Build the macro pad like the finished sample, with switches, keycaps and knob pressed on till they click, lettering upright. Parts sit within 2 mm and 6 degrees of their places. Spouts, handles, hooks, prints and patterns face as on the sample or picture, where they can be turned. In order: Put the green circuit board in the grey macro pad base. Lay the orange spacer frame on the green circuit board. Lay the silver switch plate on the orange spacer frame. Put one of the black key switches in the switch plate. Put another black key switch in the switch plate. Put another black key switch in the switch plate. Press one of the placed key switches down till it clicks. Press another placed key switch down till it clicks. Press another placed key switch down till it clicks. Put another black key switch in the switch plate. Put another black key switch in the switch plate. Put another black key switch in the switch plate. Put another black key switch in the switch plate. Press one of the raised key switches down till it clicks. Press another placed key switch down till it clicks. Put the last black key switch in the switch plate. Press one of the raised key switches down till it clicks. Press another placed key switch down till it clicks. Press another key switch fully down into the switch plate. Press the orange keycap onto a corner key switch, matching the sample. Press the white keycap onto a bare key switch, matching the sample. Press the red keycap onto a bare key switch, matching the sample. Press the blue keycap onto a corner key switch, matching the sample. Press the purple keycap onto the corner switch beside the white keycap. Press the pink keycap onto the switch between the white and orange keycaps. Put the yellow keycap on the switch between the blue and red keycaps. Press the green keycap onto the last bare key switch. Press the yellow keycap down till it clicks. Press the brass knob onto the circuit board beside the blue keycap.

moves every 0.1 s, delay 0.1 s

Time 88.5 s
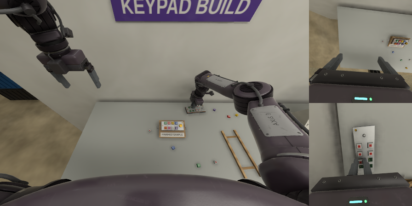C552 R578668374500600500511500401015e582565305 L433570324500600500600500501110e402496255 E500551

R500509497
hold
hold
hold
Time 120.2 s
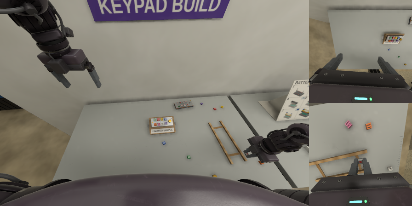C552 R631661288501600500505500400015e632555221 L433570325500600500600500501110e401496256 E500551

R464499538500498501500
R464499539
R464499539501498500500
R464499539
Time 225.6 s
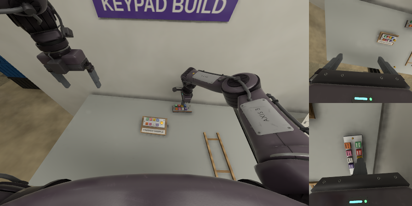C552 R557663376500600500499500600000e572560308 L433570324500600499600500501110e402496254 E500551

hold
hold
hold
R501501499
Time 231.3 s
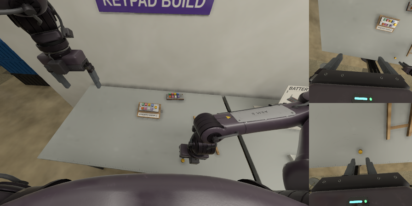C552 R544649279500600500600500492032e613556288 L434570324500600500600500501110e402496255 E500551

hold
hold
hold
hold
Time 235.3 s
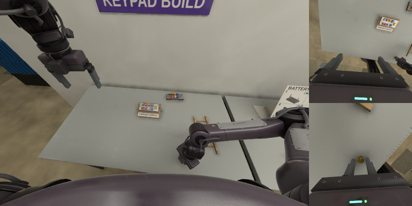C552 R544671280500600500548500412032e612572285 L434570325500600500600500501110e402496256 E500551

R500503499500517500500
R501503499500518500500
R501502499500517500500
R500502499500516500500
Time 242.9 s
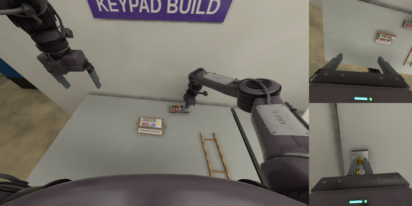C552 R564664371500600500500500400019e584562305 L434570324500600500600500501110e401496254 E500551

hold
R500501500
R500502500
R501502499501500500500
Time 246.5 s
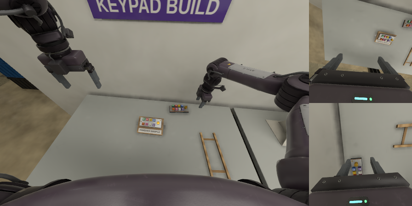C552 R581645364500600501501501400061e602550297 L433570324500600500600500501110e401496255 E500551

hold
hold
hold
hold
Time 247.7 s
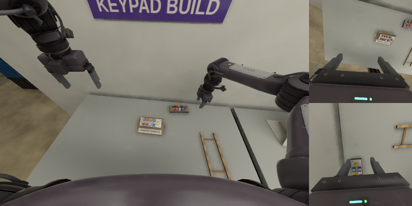C552 R581645364500600501501501400061e603550297 L433570324500600500600500501110e401496255 E500551

done
